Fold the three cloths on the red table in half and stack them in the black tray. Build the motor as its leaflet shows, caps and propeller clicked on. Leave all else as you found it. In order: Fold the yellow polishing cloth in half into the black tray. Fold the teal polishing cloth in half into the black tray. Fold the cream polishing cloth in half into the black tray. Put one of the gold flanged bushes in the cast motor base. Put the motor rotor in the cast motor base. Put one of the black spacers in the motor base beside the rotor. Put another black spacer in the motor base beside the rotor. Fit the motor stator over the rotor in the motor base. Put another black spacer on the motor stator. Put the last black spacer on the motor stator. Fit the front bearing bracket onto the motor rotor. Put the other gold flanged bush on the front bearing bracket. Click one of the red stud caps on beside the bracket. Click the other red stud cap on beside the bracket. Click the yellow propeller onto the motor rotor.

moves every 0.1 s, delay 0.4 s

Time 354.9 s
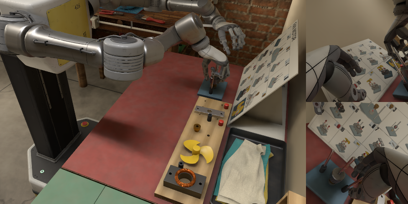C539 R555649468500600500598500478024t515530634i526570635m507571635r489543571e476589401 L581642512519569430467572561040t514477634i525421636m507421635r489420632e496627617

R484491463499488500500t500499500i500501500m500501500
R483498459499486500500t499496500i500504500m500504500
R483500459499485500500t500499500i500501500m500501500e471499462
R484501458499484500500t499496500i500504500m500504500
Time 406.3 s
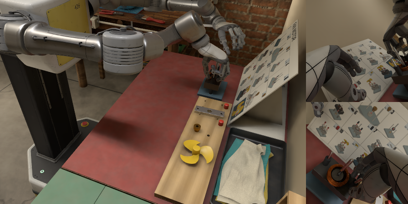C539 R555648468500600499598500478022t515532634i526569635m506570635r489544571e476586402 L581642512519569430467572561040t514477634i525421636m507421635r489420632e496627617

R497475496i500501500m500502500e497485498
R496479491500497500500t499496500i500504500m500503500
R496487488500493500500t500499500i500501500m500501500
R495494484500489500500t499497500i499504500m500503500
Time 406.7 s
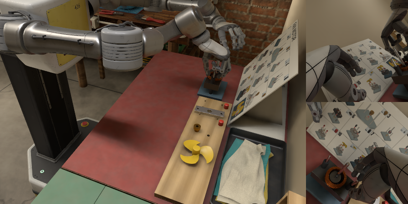C539 R555643468500600499598500478025t515530634i526571635m506571635r489544571e476583402 L581642512519569430467572561040t514477634i525421636m507421635r489420632e496627617

R494497482501487500500t500499500i499501500m500501500
R494498481501485500500t499496500i500503500m500503500
R494498481501484500500t500499500i500501500m500501500
R495499483500484500500t500497500i500503500m500503500
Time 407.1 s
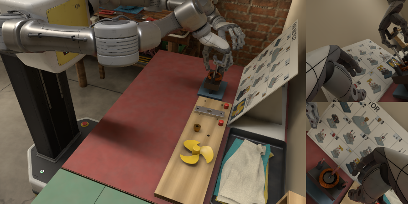C539 R554636465500600499598499482031t515527634i526574635m506574635r489544571e474578398 L581642512519569430467572561040t514477634i525421636m507421635r489420632e496627617

R496499484500484500500
R496500486500484501500
R496500486500484500500t500499500e490499488
R496501487501485500500e491498490
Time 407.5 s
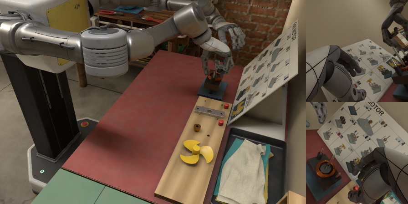C539 R552636458500600500600500503036t514525634i526577635m506577635r489544571e468579388 L581642512519569430467572561040t514477634i525421636m507421635r489420632e496627617

R496502488501485500500
R497503488500485500500
R497504488500484500500t500499500m500501500
R497505489500484500500
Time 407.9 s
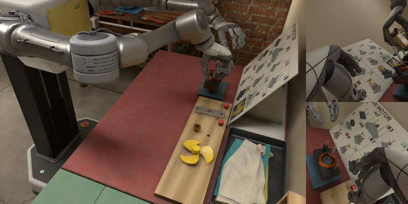C539 R551636451500600499596500529040t514523634i525579635m507579635r489544571e463579382 L581642512519569430467572561040t514477634i525421636m507421635r489420632e496627617

R497505489500484500500
R496506490500484500500
R497506490500484500500i500501500
R497507491500484500500
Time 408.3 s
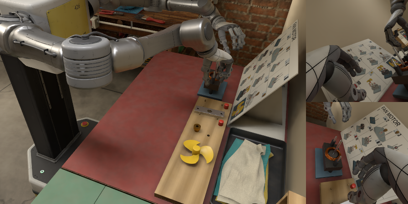C539 R550638447500600500587500549040t514523634i525579635m507579635r489544571e460579378 L581642512519569430467572561040t514477634i525421636m507421635r489420632e496627617

R497508491500484500500
R497508491500484500500
R497508491500485500500
R497510492500485500500
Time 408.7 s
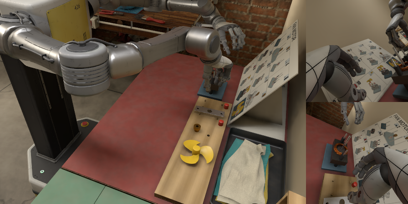C539 R549641443500600500573500568041t514522634i525579636m507580635r489544571e458582376 L581642512519569430467572561040t514477634i525421636m507421635r489420632e496627617

R497513492500485500500e505512505
R497514493500486500500e507514506
R497514494500487500500e508514507
R498515496500489500500e508514507
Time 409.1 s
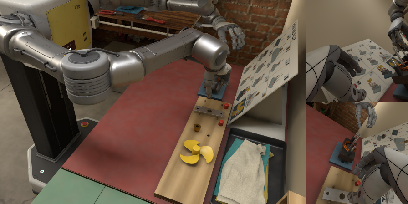C539 R549644440500600500559500581042t514522634i525580636m507580635r489544571e459587376 L581642512519569430467572561040t514477634i525421636m507421635r489420632e496627617

R498515498499492500500e506514507
R499514499e504512505
R498515500e503511504
R499512499500500500500e502509503
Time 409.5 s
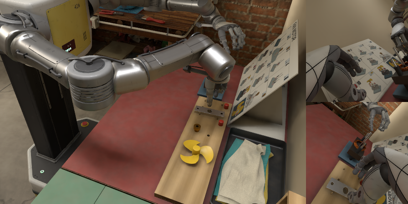C539 R548651437500600501539499592042t514522634i525580636m507580635r489544571e461592377 L581642512519569430467572561040t514477634i525421636m507421635r489420632e496627617

R499508500e502507503
R499505500e501505502
hold
hold
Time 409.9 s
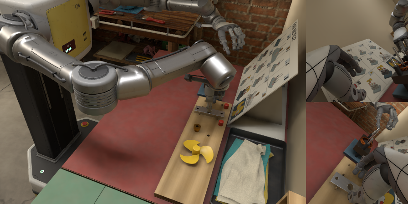C539 R548657437500600500534500594042t514522634i525580636m507580635r489544571e462597379 L581642512519569430467572561040t514477634i525421636m507421635r489420632e496627617

hold
R498500499i500499500
R499502499t500501500
R499505499m500499500
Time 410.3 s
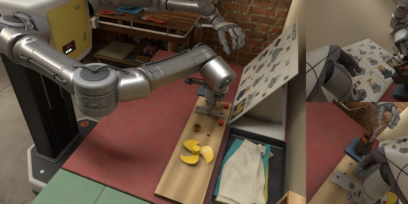C539 R548659437500600500534500594042t514522634i525580636m507580635r489544571e462598379 L581642512519569430467572561040t514477634i525421636m507421635r489420632e496627617

R499506499i500499500
R499506499t500504500i500498500m500498500
R499505499t500501500i500499500
R499505499
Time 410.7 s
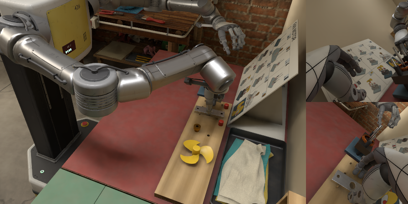C539 R548660436500600500534500594041t514522634i525579635m507580635r489544571e462599379 L581642512519569430467572561040t514477634i525421636m507421635r489420632e496627617

R498504499
hold
hold
Rt500501500i500498500m500498500
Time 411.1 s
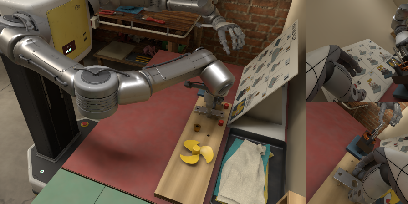C539 R548663436500600500534500594037t514525634i525578635m506578635r489544571e462600379 L581642512519569430467572561040t514477634i525421636m507421635r489420632e496627617

Rt501505500i500495500m500495500
hold
Rt501505500i500495500m500495500
Rt501504500i500495500m500495500
Rt501504500i500494500m501500500
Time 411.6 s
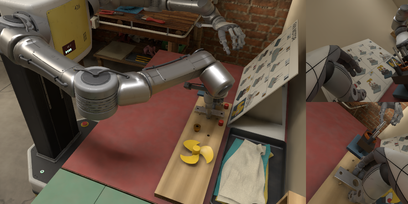C539 R548663436500600500534500594036t514524634i525577636m506577635r489544571e462601379 L581642512519569430467572561040t514477634i525421636m507421635r489420632e496627617

Rt500504499i500497499m500498499
Rt501512497i499495498m500495498r500500498
Rt502519494i499491497m499491496r500500497
Rt502520494m500491496r500500497
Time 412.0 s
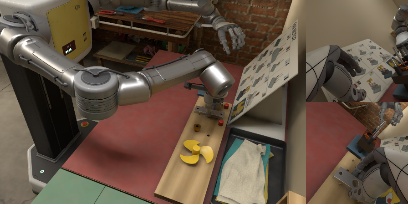C539 R548663436500600500534500594027t515528635i526572636m507572636r489544571e462601379 L581642512519569430467572561040t514477634i525421636m507421635r489420632e496627617

R499499500t502520494i499489497m500490496r500500497
Rt501519495r500500497
Rt501519494m499490497r500500497
Rt502519494r500500497
Rt502519494r500501497
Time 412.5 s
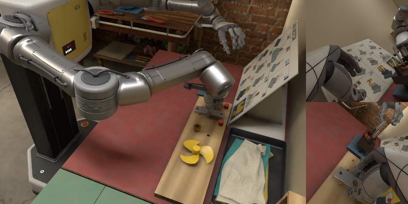C539 R548663436500600500534500594025t515531634i526572635m507572635r489544568e462601379 L581642512519569430467572561040t514477634i525421636m507421635r489420632e496627617

Rt502519494r500501497
R499498500t502519494
R499497500t502519494r500501498
R499495500t502519494
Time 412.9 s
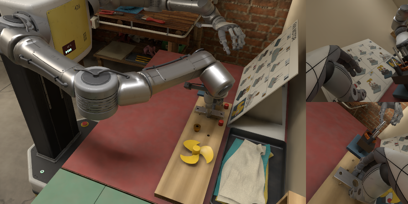C539 R548663436500600500534500594025t515530634i526571635m507571635r489544565e462601379 L581642512519569430467572561040t514477634i525421636m507421635r489420632e496627617

R498494499t502519494r500501499
R498492499t502519494r500501499
R499491500t502519494
R499490500t502519494
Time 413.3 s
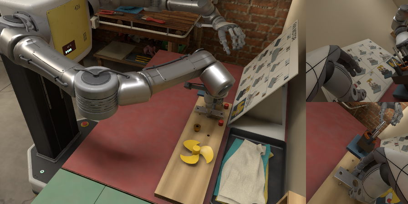C539 R548663436500600500534500594025t515530634i526571635m507571635r489545562e462601379 L581642512519569430467572561040t514477634i525421636m507421635r489420632e496627617

R499489500t502519494
R499490499t502519494
R499492499t502519494
Rt502519494
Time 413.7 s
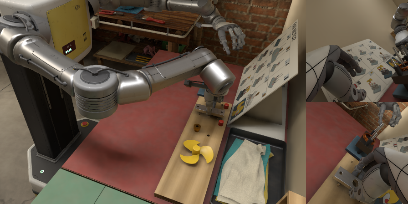C539 R548661436500600500534500594025t515530634i526571635m507571635r489546560e462600379 L581642512519569430467572561040t514477634i525421636m507421635r489420632e496627617

R498497500t502519494
Rt502519494
Rt502519494
Rt502519494
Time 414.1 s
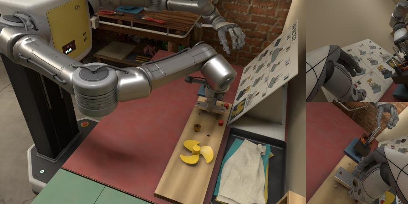C539 R548657436500600500534500594025t515530634i526571635m507571635r489546560e462598379 L581642512519569430467572561040t514477634i525421636m507421635r489420632e496627617

R499497500500501500500t502519494
R499494500500502500500t502519494
R498489500500503500500t502519494e499492499
R498485501500505500500t502519494e499490498
R498481502500507500500t502519494e499488498
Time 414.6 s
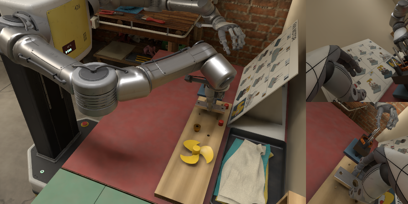C539 R548657436500600500534500594025t515530634i526571635m507571635r489546560e462598379 L581642512519569430467572561040t514477634i525421636m507421635r489420632e496627617

R498480502500508500500t502519494e498486498
R498480502500509500500t502519494
R498483503501510500500t502519494
R499483504501512500500t502519494
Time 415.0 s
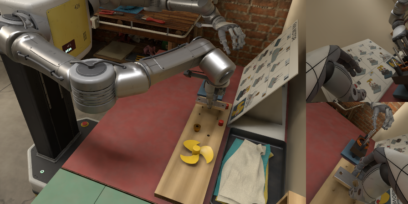C539 R548652436500600500540500592025t515530634i526571635m507571635r489546560e461595378 L581642512519569430467572561040t514477634i525421636m507421635r489420632e496627617

R499484504500513499500t502519494
R499484505500514499500t502519494
R499485507500514500500t502519494
R499486507500514500500t502519494
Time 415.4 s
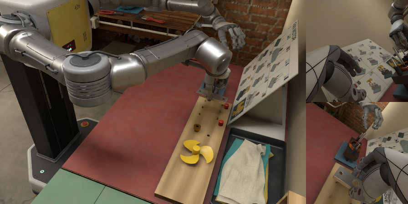C539 R548645438499600500552500586025t515530634i526571635m507571635r489546560e459589376 L581642512519569430467572561040t514477634i525421636m507421635r489420632e496627617

R500488507500515500500t502519494
R500489507500515499500t502519494e501485504
R500490508500514499500t502519494
R500490508500514500500t502519494
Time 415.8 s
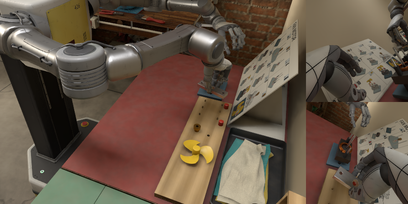C539 R548639440500600500568500574025t515530634i526571635m507571635r489546560e457582375 L581642512519569430467572561040t514477634i525421636m507421635r489420632e496627617

R500491508500515500500t502519494
R500493509500515500500t502519494
R501493510500515500500t502519494
R501494510500514500500t502519494
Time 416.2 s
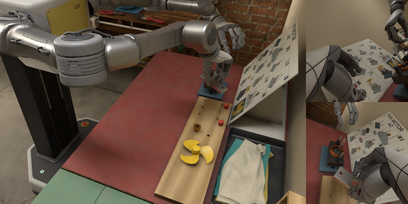C539 R549635443500600500582500558025t515530634i526571635m507571635r489546560e457576376 L581642512519569430467572561040t514477634i525421636m507421635r489420632e496627617

R501495510500514499500t501519494
R501495511500515499500t501519494
R502495512500515500500t501519494
R502495513500514500500t501519494
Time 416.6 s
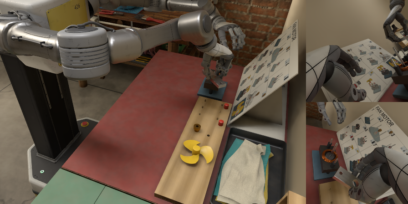C539 R550632447500600500592500539025t515530634i526571635m507571635r489546560e459573378 L581642512519569430467572561040t514477634i525421636m507421635r489420632e496627617

R502495515500514500500t501519494
R503495515500515500500t501519494e513494520
R503496516500515500500t501519494
R504497517500514499500t501519494
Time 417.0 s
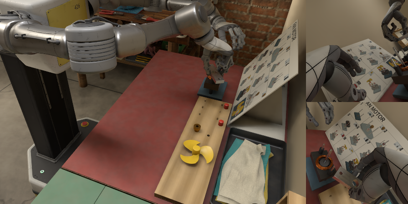C539 R551631452500600500598500519025t515530634i526571635m507571635r489546560e462572382 L581642512519569430467572561040t514477634i525421636m507421635r489420632e496627617

R504498517500514499500t501519494
R504498518500514500500t501519494
R505498520500514500500t501519494
R506498522500512500500t501519494
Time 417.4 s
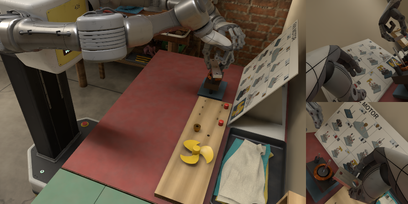C539 R552630459500600500600500498025t515530634i526571635m507571635r489546560e467570390 L581642512519569430467572561040t514477634i525421636m507421635r489420632e496627617

R506498522499511500500t501519495
R506499521499510500500t501519495e513499532
R506499519500509499500t501519494e511499529
R505500515500506499500t502519494
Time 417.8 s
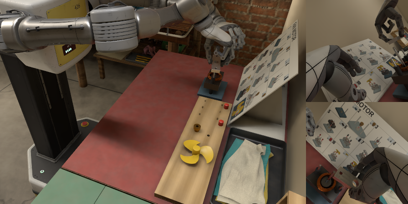C539 R555629467500600501598500478025t515530634i526571635m507571635r489546560e473570400 L581642512519569430467572561040t514477634i525421636m507421635r489420632e496627617

R503501511500503500500t502519494
R501503507500502500500t502519494
R501503505t502519494
R500504503t502519494
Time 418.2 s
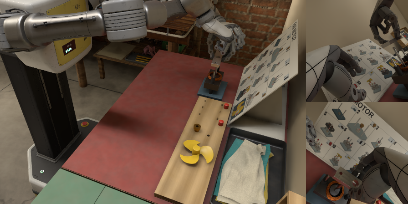C539 R558629475500600500594500465025t515530634i526571635m507571635r489546560e478569412 L581642512519569430467572561040t514477634i525421636m507421635r489420632e496627617

R499504501t502519494
R498506499t502519494
R498507499t502519494
R499508499t502519494
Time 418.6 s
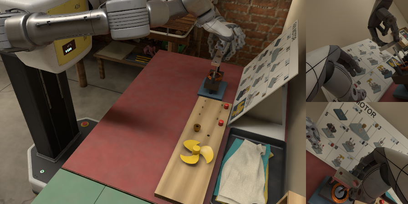C539 R559631478500600500593500462025t515530634i526571635m507571635r489546560e479570417 L581642512519569430467572561040t514477634i525421636m507421635r489420632e496627617

R499508499t502519494
R498507499t501519494
R498505500t501519494
Rt501519494
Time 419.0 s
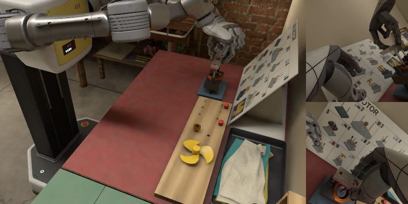C539 R559634478500600500593500462025t515530634i526571635m507571635r489546560e480572417 L581642512519569430467572561040t514477634i525421636m507421635r489420632e496627617

Rt501519494
Rt501519494
Rt501519494
Rt501519494
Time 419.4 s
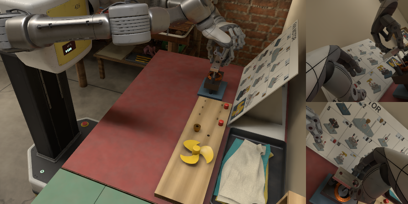C539 R559637479500600500593500462025t515530634i526571635m507571635r489546560e480574417 L581642512519569430467572561040t514477634i525421636m507421635r489420632e496627617

R498500499t501519494
R498501499t501519494
R499502500499499500500t501519494
R499501500t501519494
R499501500t501519495
R498501499t501519495
R498501499t501519494
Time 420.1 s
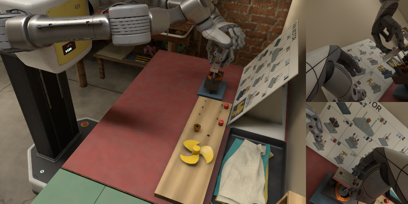C539 R559638478500600500593500462025t515530634i526571635m507571635r489546560e480574417 L581642512519569430467572561040t514477634i525421636m507421635r489420632e496627617

R498502500t502519494
R499503500t502519494
R499503500t502519494
Rt502519494
